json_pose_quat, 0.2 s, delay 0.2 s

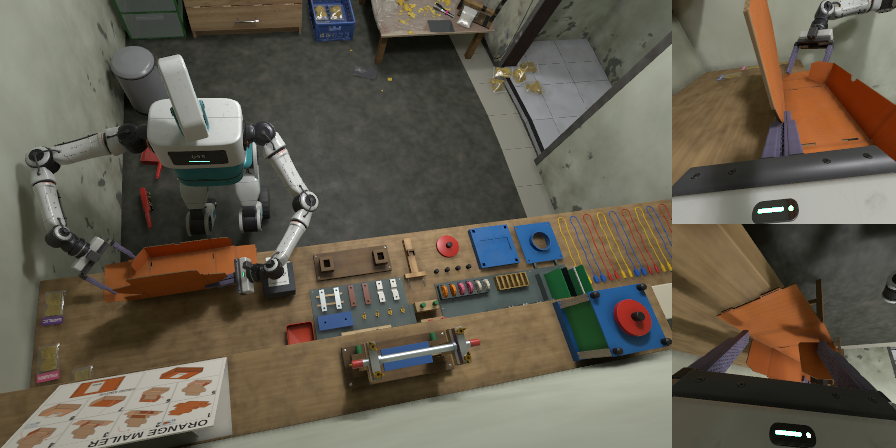R 518 -299 789, 39 62 -68, -84 54 1, 128. L 585 11 824, 7 -94 -34, -100 -8 2, 3. Base. Camera 969 289 2326, -37 13 -92, 10 99 10
{"right": {"position": [0.518, -0.299, 0.789], "rotation": [0.350, -0.441, 0.803, 0.195], "gripper": 0.128}, "left": {"position": [0.585, 0.011, 0.824], "rotation": [0.396, 0.605, -0.551, 0.415], "gripper": 0.003}, "base": [0.000, 0.000, 0.000]}

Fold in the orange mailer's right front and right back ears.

{"right": {"position": [0.525, -0.253, 0.792], "rotation": [0.382, -0.394, 0.816, 0.182]}, "left": {"position": [0.585, 0.011, 0.820], "rotation": [0.395, 0.604, -0.554, 0.415], "gripper": 0.000}}
